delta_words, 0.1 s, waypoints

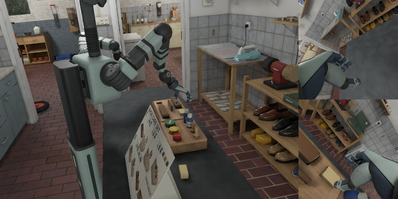R 150 581 1316, 1 100 -1, 99 0 17, 57, tips 12 5 105, 17 75 106, 3 75 105, -11 75 102. L -164 525 1698, 0 100 0, -67 0 -74, 41, tips 13 -13 105, 17 -66 105, 3 -66 106, -10 -66 102. Base. Camera 728, -3 39 92, 100 8 0

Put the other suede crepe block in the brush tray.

R right 3 up 17 near 12 cw 4 open 2t500499500i500501500m500501500r500501500 L near 1 cw 1 open 1t500501500i500500500m500500500r500501500 B500500500
